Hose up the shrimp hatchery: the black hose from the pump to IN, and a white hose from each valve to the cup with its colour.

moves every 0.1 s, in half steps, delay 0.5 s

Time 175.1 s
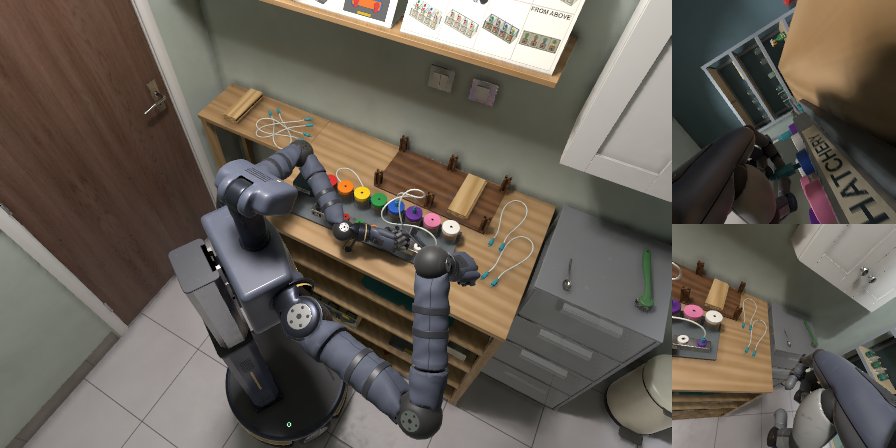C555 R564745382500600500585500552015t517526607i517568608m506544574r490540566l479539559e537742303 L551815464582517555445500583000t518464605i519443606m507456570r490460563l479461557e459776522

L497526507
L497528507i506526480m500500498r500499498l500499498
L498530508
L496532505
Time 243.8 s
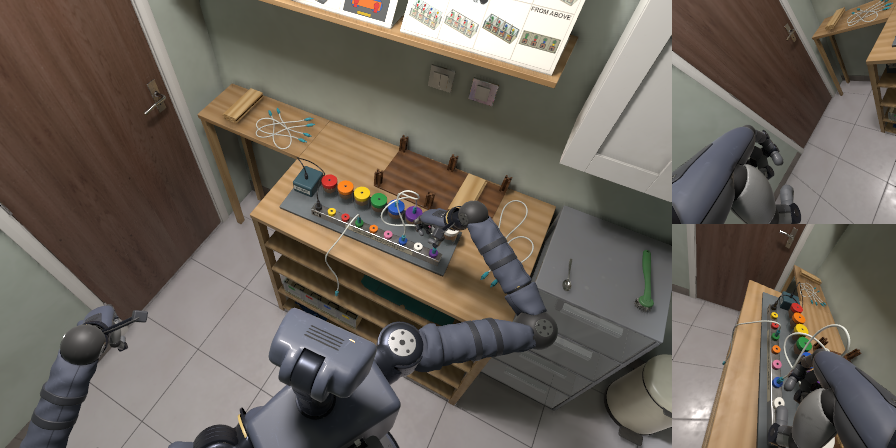C555 R567784435493599489438504578010t518529606i517565608m506543574r490540566l479539559e613754352 L369745346499600500552500414015t517474606i517432608m507456574r490459566l479461560e356737260

R599564509494494501500e496514524
R599564509494494501500e494512534
R597564510496494502500
R593564510496496502500
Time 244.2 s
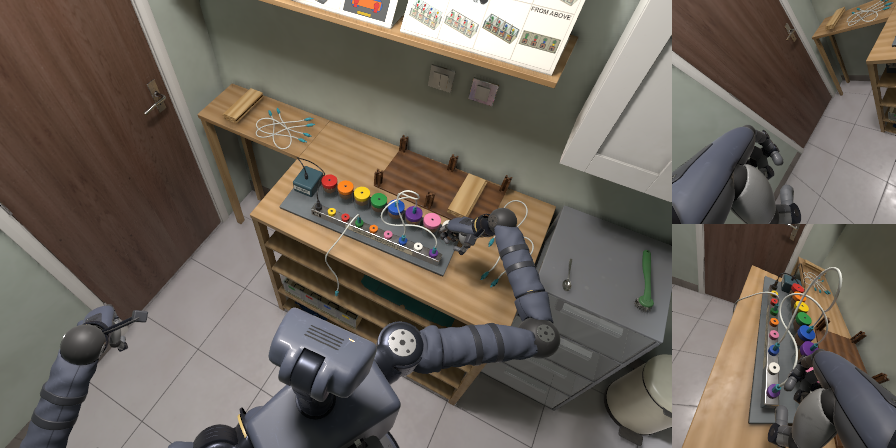C555 R589798437491598485434506575010t518529606i517565608m506543574r490540566l479539559e613756350 L369745346499600500552500414015t517474606i517432608m507456574r490459566l479461560e356738260

R576562507496496500500
R555560505
R532552503
R516540501
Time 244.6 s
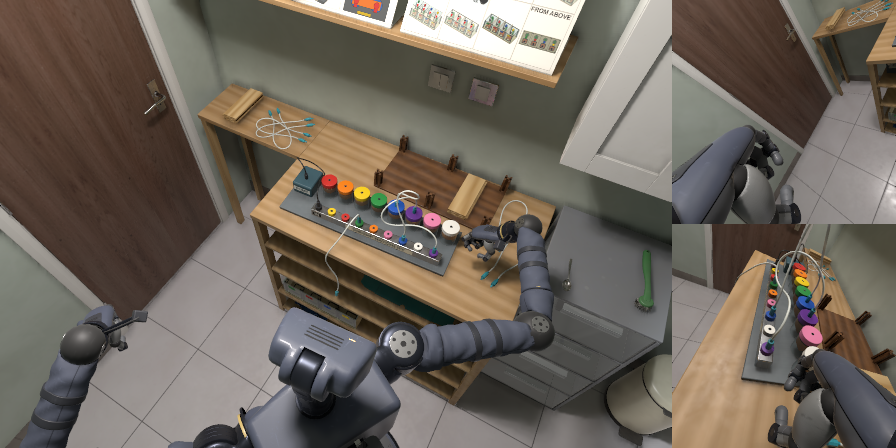C555 R607810439490598481431507572010t518529606i517565608m506543574r490540566l479539559e612758357 L369745346499600500552500414015t517474606i517432608m507456574r490459566l479461560e356737260

R507522501
hold
R500500500
hold
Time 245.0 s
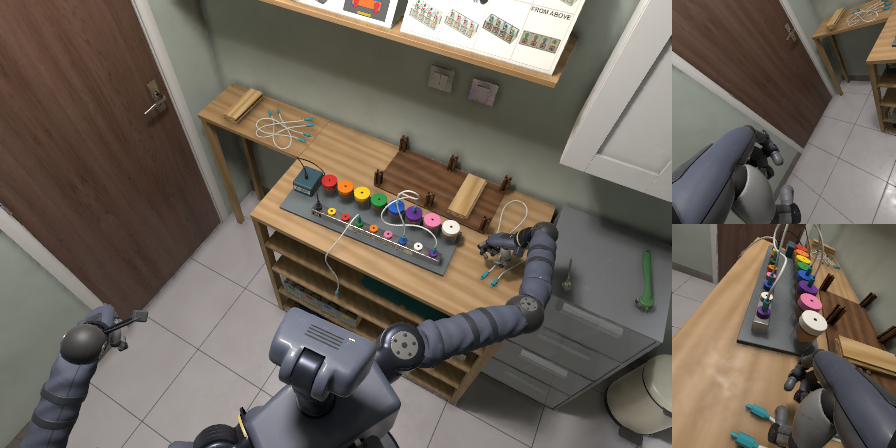C555 R619822440489597478430508571010t518529606i517565608m506543574r490540566l479539559e609759367 L369745346499600500552500414015t517474606i517432608m507456574r490459566l479461560e356737260

hold
hold
R497514495498500501500
R493526490
R491536486497500504500
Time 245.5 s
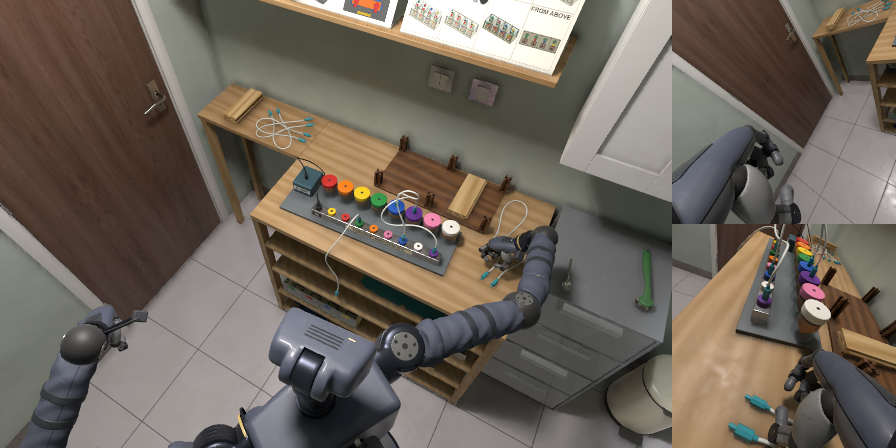C555 R620825440490597479430509571010t518529606i517565608m506543574r490540566l479539559e608760369 L369745346499600500552500414015t517474606i517432608m507456574r490459566l479461560e356737260

R493540485
R495536489
R494528492
R493518499
R492512506
